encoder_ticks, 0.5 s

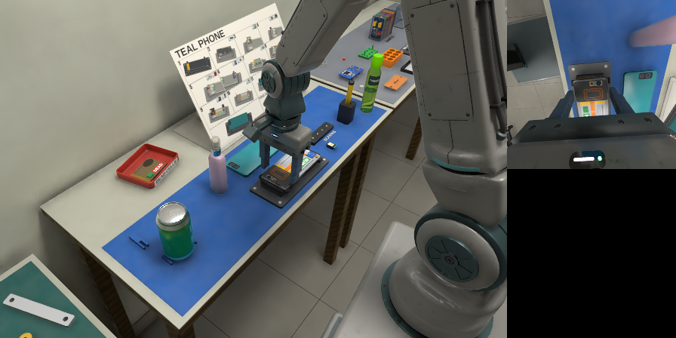R joints 15 21 -5 128 4 31 -108, 420 -130 792, 0 0 -100, 100 -10 0, 67. Torso joints 403. Base. Camera 119 431 1359, 41 -62 -67, -84 -55 0
2221,2283,1988,3509,2090,2399,822,67,403,0,0,2048

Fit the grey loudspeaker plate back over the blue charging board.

2221,2273,1989,3510,2090,2405,822,73,404,0,0,2048
